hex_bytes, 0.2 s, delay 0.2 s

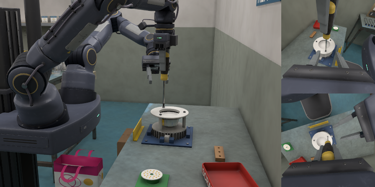R 85 169 1085, 1 100 1, 37 -1 93, 29. L 69 232 1150, 7 57 -82, -100 0 -9, 52. Base. Camera 415, 0 24 97, 100 0 0

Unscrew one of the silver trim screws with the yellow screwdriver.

7F87FE7FF802805318FFC800800800800800800864800800800
